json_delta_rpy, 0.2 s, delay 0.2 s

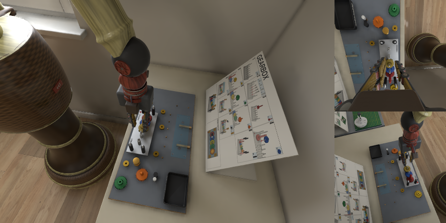R 569 -139 114, -1 -1 -100, -100 8 1, 29. Base. Camera 661 -419 606, 0 57 -82, 99 8 6

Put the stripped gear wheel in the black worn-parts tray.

{"arm": {"position": {"x": 0.1, "y": 2.1, "z": -0.8}}}
